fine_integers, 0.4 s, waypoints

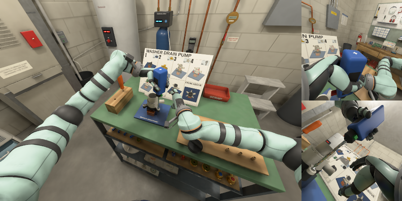R 589 -17 113, 72 21 -66, 64 16 75, 60, tips 12 3 105, 20 75 106, 6 75 105. L 531 30 230, -61 -61 -51, -71 70 1, 28, tips 14 -15 104, 21 -53 105, 6 -58 105. Base. Head 10 32. Camera 179 15 479, 72 14 -68, 17 -99 -3
58863,-1695,11327,15196,19689,9051,5986,1228,279,10476,1961,7503,10565,557,7547,10549,53104,2978,23033,8350,-19736,4579,2830,1366,-1485,10364,2123,-5325,10482,634,-5826,10486,0,0,0,1697,5605

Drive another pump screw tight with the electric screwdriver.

58959,-1679,11254,15202,19699,9038,5961,1230,288,10478,1960,7518,10564,552,7493,10560,53217,3071,22474,8362,-19754,4539,1300,1035,-3986,9664,1922,-4308,10175,461,-4238,9878,0,-12,4,1698,5602
